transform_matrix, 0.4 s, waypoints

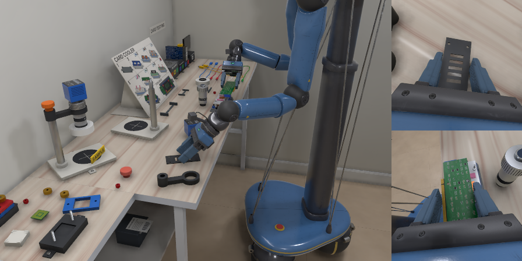R 346 -72 93, 16 76 -63, 98 -20 0, 58. L 520 447 18, 71 15 -68, 21 -98 0, 51. Base. Camera 387 1491 646, 7 -89 -45, -100 -7 -2
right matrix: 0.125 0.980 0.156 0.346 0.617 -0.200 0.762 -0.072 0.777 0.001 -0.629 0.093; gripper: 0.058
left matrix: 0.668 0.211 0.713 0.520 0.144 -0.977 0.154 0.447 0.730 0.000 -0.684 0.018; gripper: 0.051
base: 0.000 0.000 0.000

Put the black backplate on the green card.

right matrix: 0.125 0.980 0.156 0.366 0.616 -0.199 0.762 -0.046 0.778 0.001 -0.629 0.085; gripper: 0.052
left matrix: 0.669 0.212 0.713 0.520 0.144 -0.977 0.155 0.447 0.729 -0.002 -0.684 0.018; gripper: 0.045
